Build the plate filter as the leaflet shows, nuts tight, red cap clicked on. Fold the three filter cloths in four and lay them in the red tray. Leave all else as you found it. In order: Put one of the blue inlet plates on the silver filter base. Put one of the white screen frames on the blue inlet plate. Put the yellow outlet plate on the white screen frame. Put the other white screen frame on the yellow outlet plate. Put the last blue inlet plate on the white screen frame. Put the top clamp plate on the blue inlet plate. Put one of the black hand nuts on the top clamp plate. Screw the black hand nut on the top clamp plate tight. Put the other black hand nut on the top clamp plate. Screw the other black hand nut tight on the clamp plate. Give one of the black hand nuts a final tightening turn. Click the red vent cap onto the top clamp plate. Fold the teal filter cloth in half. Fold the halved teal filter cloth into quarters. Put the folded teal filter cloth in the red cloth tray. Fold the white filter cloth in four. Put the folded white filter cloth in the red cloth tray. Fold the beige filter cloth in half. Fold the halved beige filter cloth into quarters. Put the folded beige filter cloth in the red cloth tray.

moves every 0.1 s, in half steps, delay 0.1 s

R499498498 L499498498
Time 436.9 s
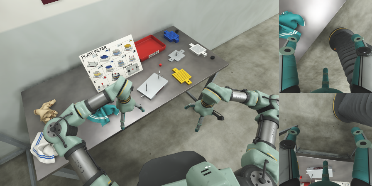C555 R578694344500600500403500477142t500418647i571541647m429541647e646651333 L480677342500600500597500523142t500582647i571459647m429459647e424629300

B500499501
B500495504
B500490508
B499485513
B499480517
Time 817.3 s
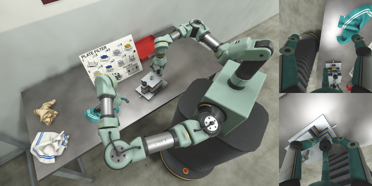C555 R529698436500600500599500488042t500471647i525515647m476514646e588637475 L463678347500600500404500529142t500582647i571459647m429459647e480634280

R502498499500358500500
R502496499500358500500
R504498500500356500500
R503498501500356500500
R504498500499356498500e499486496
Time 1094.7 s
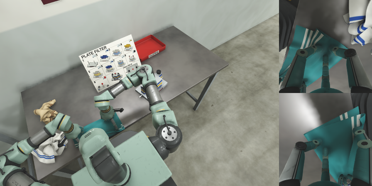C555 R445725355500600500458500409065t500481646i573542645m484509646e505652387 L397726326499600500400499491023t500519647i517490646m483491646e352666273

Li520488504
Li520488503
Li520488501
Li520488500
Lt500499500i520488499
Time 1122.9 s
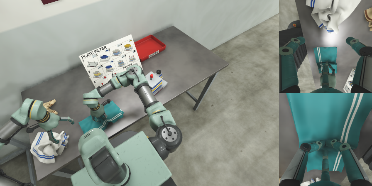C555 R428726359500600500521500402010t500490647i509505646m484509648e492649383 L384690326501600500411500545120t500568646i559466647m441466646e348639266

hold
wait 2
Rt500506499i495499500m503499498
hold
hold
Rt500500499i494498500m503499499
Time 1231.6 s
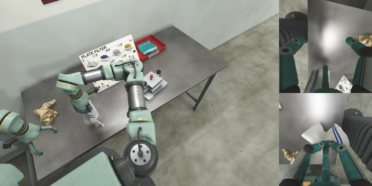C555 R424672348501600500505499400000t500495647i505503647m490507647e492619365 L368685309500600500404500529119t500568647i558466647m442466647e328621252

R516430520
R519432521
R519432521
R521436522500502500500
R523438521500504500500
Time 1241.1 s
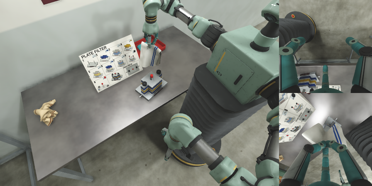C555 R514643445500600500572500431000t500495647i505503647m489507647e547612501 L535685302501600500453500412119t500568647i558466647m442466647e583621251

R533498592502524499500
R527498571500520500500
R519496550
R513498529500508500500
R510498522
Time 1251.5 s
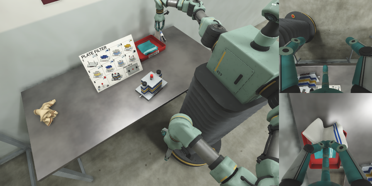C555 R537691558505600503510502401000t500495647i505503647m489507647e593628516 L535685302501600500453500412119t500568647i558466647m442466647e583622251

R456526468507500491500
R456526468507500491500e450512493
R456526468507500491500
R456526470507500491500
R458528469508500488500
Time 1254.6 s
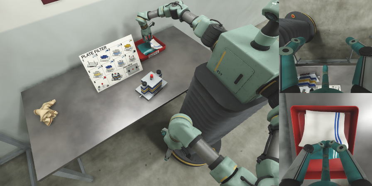C555 R512707542527595518513515402000t500495647i505503647m489507647e556624507 L535685302501600500453500412119t500568647i558466647m442466647e583621251

R466524472507500491500
R466526472505500492500
R469528473505500492500
R470532473506500493500e437536453
R476530475504500494500e459550464
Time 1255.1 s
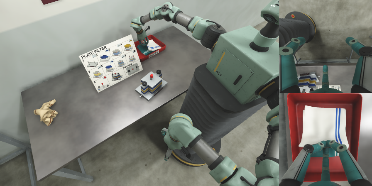C555 R505713537533592522514518403000t500495647i505503647m490507647e542625498 L535685302500600500453500412119t500568647i558466647m442466647e583622251

R481528479e472548472
R490524485e474538476
R494518489502500499500
hold
hold
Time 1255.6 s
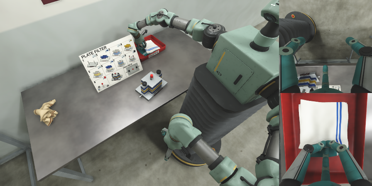C555 R501718534535591523514519403000t500495647i505503647m489507647e538631494 L535685302501600500453500412119t500568647i558466647m442466647e583622251

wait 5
R504494499
hold
hold
hold
Rt500533475i463479461m537478465
Rt500516487i477487478m524485480
Rt500485499i509505497m492504498
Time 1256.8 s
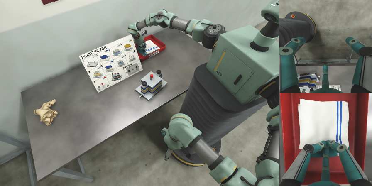C555 R501719534535591523514520403000t500495647i505503647m489507647e538631494 L535685302501600500453500412119t500568647i558466647m442466647e583622251

Rt500458501i536521500m468518500
Rt500452500i537523501m463522500
Ri536521500
Rt500485498i518510499m486508499
Rt500497500i507504500m496502500
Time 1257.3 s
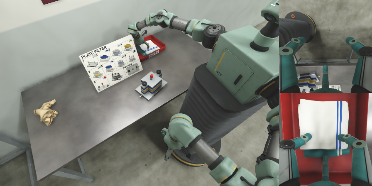C555 R501718534535591523514520403089t500446646i544526646m454527646e538631494 L535685302501600500453500412119t500568647i558466647m442466647e583622251

R503496497i502501500
R500494496
R500490494
R497484493499500503500
R495476493496500506500
R497466493493500509500
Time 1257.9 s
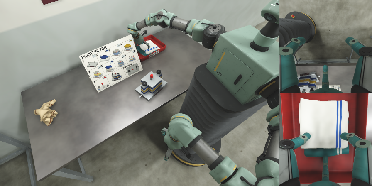C555 R500718533535591523514519403091t500447647i546527646m454527647e538630495 L535685302501600500453500412119t500568647i558466647m442466647e583622251

R500456494490500514500
R504446494488502519500
R509440495485500523500
R516434496484500525500
R523434498482500526500
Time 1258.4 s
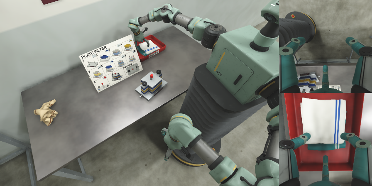C555 R500709532525596516512514402091t500447647i546527646m454527647e549624503 L535685302501600500453500412119t500568647i558466647m442466647e583622251

R525440499484500525500
R526446501485500523500
R524458502489500517500
R522466500492500512500
R515478501
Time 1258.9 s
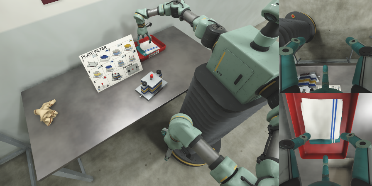C555 R503699532509599507511506401091t500447647i546527646m454527647e565624511 L535685302500600500453500412119t500568647i558466647m442466647e583622251

R510486498497500503500
hold
R504496499
hold
hold
hold
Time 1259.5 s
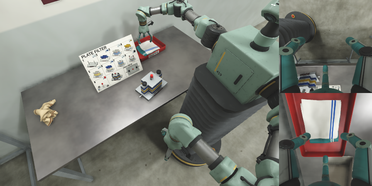C555 R505697532508600505511504401091t500447647i546527646m454527647e567624511 L535685302501600500453500412119t500568647i558466647m442466647e583622251

hold
R502498499
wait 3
R512482493499500503500t500496500i504502500m496502500 L502498495
R523464487497498503500t500487500i511506500m489506500 L501498491500502500500
R540442476496496506500t500486500i512507500m488507500 L498498484500504500500
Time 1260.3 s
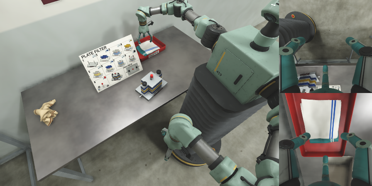C555 R505696532507600505511504401099t500442647i550529647m450529647e569624512 L535685302501600500452500412119t500568647i558466647m442466647e583622251

R554424467496496506500e575500518 L496498478500506500500
R560412456495494508500e582500518 L494498472500506500500
R560408445493494509500e580498514 L493500471500506500500
R551416431495492508500e564496510 L492500469500506500500
R540430420494490507500 L490500468501506502500
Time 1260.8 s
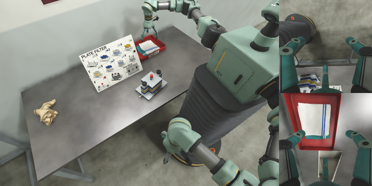C555 R515681523501600501515501401119t500432647i558534646m442534647e585624515 L533685297501600500449500414119t500568647i558466647m442466647e585621250

R529444408497488503500 L490500468501508502500
R521452398498486501500 L489500466501508502500
R517456387498484501500 L492498467500508500500
R516458378497484499500e480498497 L492498467500508500500
R515462370497484499500 L492498467500508500500
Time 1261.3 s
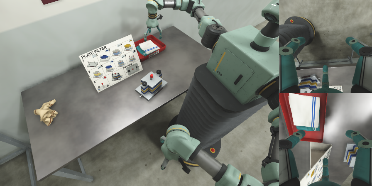C555 R519672506499600501523501403119t500432647i558534646m441534647e589622516 L531686291500600500445500416119t500568647i558466647m442466647e587621248

R513466367499484498500 L492500467
R510470363500484500500 L492500467500506500500
R509474362500484500500 L492500467500506500500
R509478362498484501500 L492498467498508501500
R508484364498484501500 L492498467499508503500
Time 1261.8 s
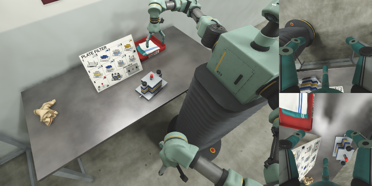C555 R521666477499600501534501406119t500432647i558534646m441534647e579622515 L529686284501600500441501419119t500568647i558466647m442466647e588620247

R507490367497484499500 L490498468499508503500
R506494369499484498500 L491500469501508502500
R502496369499482498500 L490500468500508500500
R498498370500480500500 L492500467500508500500
R493500368498480501500 L492500467500506500500
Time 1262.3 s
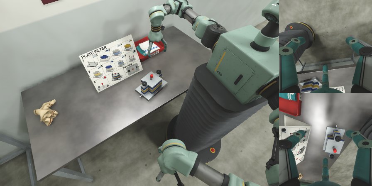C555 R521665452500600501544501410119t500432647i558534646m441534647e560619509 L526686278500600500437500423119t500568647i558466647m442466647e589619247

R489500369498480501500 L492500469500506500500
R488500368498482501500e375478419 L492498469500506500500
R486500368498482501500e378478409 L492498467500508500500
R489502369498482501500e383480401 L492498467500508500500
R491504369500480500500e387486393 L492500467500508500500
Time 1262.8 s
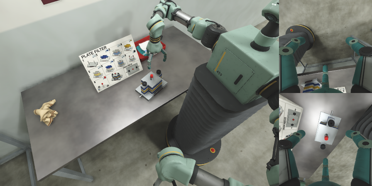C555 R518666426500600500555500417119t500432647i558534646m441534647e536616494 L524687272500600500433500426119t500568647i558466647m442466647e589619247

R493504370500480500500e395490386 L492500467500508500500
R500504370500480500500 L492498467501508502500
R505506372498482501500 L492500469501508502500
R514504375498482501500 L492498469
R519506375498482501500 L492498469498506501500
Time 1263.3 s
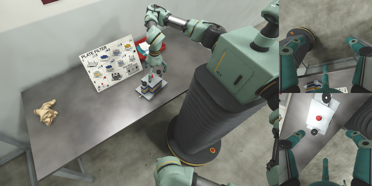C555 R517667401500600500566500425119t500432647i558534646m441534647e517614471 L522687266500600501429500429119t500568647i558466647m442466647e590619247

R524508377498482501500 L492498469498506501500
R526512377498484501500 L491498469498508501500
R528514376498484501500 L491498469500508500500
R528518376500486500500 L491498469500508500500
R528520378500486500500 L491498469500508500500
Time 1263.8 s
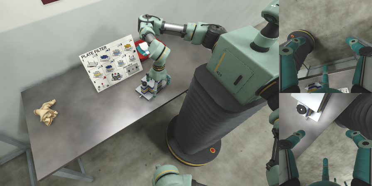C555 R521669379499600500573500432119t500432647i558534646m441534647e508615450 L520687260500600500426500433119t500568647i558466647m442466647e589619247

R530524377500486500500 L491498469500508500500
R530526377498484501500 L491498469500508500500
R530530377498484501500 L491498471500508500500
R530530382498484501500 L491498471
R527528391498486501500 L493498475498506501500
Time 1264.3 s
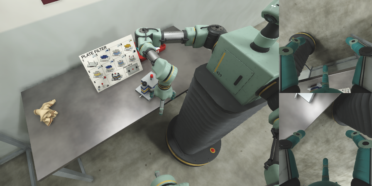C555 R527676352500600500580500440119t500432647i558534646m441534647e505619419 L517687253500600500422501437119t500568647i558466647m442466647e587619248

R524524405498488501500 L493498477498506501500
R519520426 L496498484
R516516447498494501500 L496498489
R509508469
hold
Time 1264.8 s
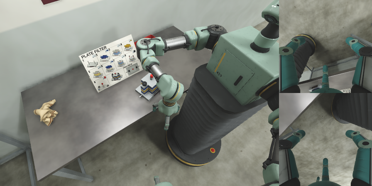C555 R531680337500600500584500445119t500432647i558534646m441534647e507622403 L516688249500600500421500439119t500568647i558466647m442466647e586619249

hold
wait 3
R501498504
R503498507 L504496505
hold
R501498508
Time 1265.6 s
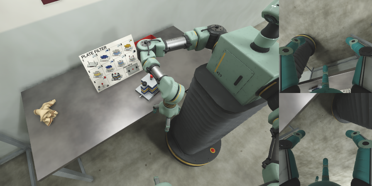C555 R531680337499600500584500446119t500432647i558534646m441534647e507622403 L516688249500600500421500439119t500568647i558466647m442466647e586619249

hold
hold
L503496503
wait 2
B502503497
B505507492
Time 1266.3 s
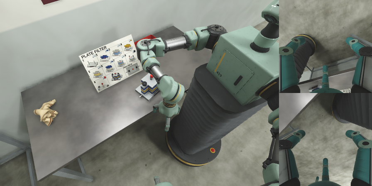C555 R531680337499600500584500446119t500432647i558534646m441534647e507622403 L516688249500600500421500439119t500568647i558466647m442466647e586619248

B508512486
B511517482
B515522477
B518526472
B521530467
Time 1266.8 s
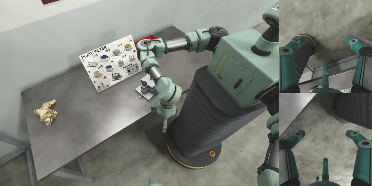C555 R526680334499600499580500441119t500432647i558534646m441534647e507622401 L507687247500600500417500444119t500568647i558466647m442466647e575619241

B524534463
B527537458
B530541454
B532545450
B535548446
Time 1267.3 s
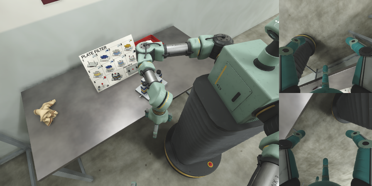C555 R517680328499600500573500431119t500432647i558534646m441534647e506622397 L486687244500600500411500454119t500568647i558466647m442466647e555619230

B537550443
B540553440
B541556437
B543559435
B545560433
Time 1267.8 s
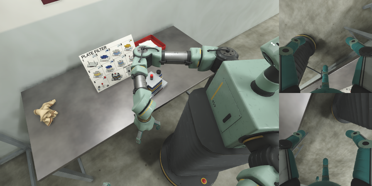C555 R498680319499600500555500417119t500432647i558534646m441534647e502622389 L449688244500600500403500475119t500568647i558466647m442466647e509619215

B547561431
B547562429
B548564427
R503498503 B549565427
B549565426
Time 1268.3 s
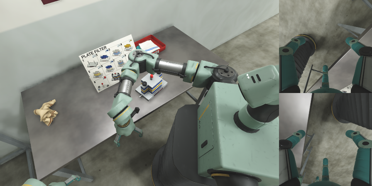C555 R475680315499600500533500406119t500432647i558534646m441534647e496622382 L410688254500600500400500500119t500568647i558466647m442466647e461619211

B549565427
B549564427
L503496503 B549564428
B548563428
B547562430
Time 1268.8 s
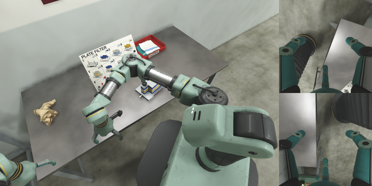C555 R451680317499600500509500400119t500432647i558534646m441534647e489622376 L373688274500600500403500525119t500568647i558466647m442466647e411619220

B545560432
B544559434
B542557435
B540555438
B538552442
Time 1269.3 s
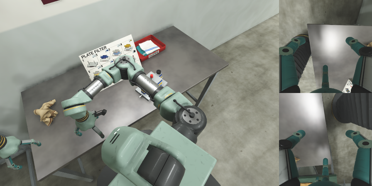C555 R431680324499600500485500401119t500432647i558534646m441534647e481622373 L344688300500600500412500547119t500568647i558466647m442466647e370619239

B536549445
B534546449
B531542452
B528539457
B525535461
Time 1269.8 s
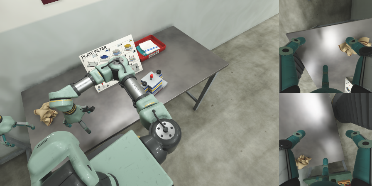C555 R417680332499600500469500405119t500432647i558534646m441534647e476622372 L328688323500600500421500561119t500568647i558466647m442466647e346619255

B522532465
B519527469
B516523474
B513519480
B510514485
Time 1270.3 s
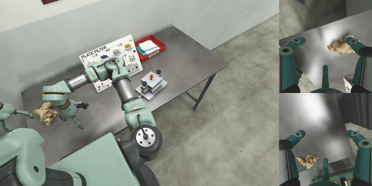C555 R409680338500600501458500409119t500432647i558534646m441534647e472622371 L319688340500600500428500570119t500568647i558466647m442466647e329618271

B506509490
B503505495
hold
hold
hold
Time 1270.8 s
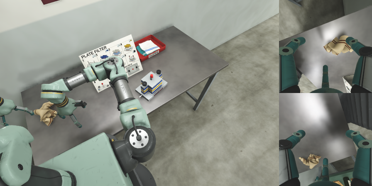C555 R407680340499600501455500411119t500432647i558534646m441534647e470622371 L317688345500600500431500572119t500568647i558466647m442466647e325618275

hold
hold
hold
hold
hold
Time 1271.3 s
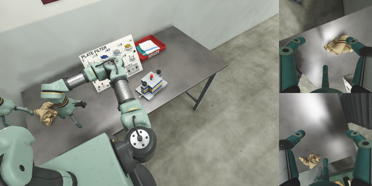C555 R406680340500600501455500411119t500432647i558534646m441534647e470622371 L317688345500600500431500572119t500568647i558466647m442466647e325619275

hold
hold
B501500500
B507500498
B515500496
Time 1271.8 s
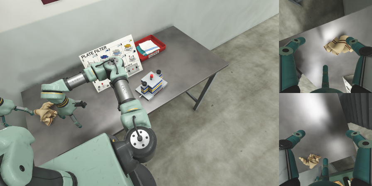C555 R406680341499600501455500411119t500432647i558534646m441534647e470622372 L317687346500600500431500572119t500568647i558466647m442466647e324619276

B520500496
B516500497
hold
hold
hold
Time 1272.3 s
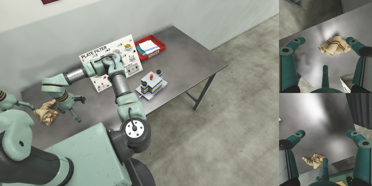C555 R403681348500600500454500411119t500432647i558534646m441534647e468622377 L314689354500600499431501573119t500568647i558466647m442466647e321619282

hold
hold
hold
hold
hold
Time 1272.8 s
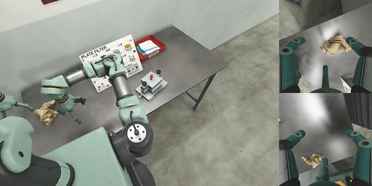C555 R404680346499600501454500411119t500432647i558534646m441534647e468622377 L315688352500600500431500573119t500568647i558466647m442466647e322619282

hold
hold
hold
hold
hold
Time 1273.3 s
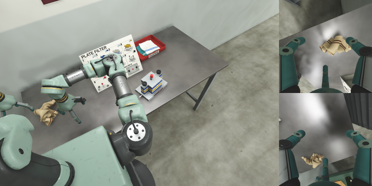C555 R404680346499600501454500411119t500432647i558534646m441534647e468622377 L315687352500600500431500573119t500568647i558466647m442466647e322619282

L502512506500498500500t500496500i497501500m502501500
L499526509500496500500t500487500i490506500m509506500
L497550514500492500500
L496570519500490500500i490506500m509506500
L496588523500488500500t500496500i490506500m509505500
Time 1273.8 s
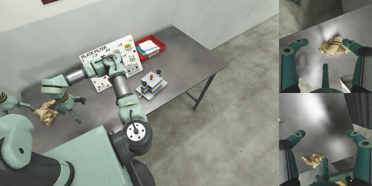C555 R404680347499600501454500411119t500432647i558534646m441534647e468622377 L314692354500600500430500571099t500556647i550471647m449471647e323621284

L497600525500488500500t500497500i490506500m510505500
L499598520t500496500i490506500m510505500
L501588515t500493500i490506500m510506500
L503568507t500492500i489506500m510506500
L501550504t500489500i489506500m511506500
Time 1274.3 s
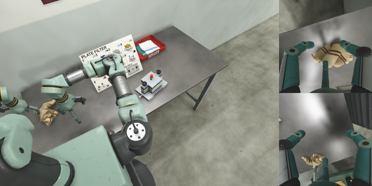C555 R404680347499600501454500411119t500432647i558534646m441534647e468622377 L313712359501600499425501567070t500548647i534480647m464479647e329634292

L503530501t500488500i495503500m510506500
Lt500488500i495503500m505503500
L504502499501500502500t500497499i498501499m502502499
Lt500491497i485508495m513508495
Lt500496500i499501500m502501500
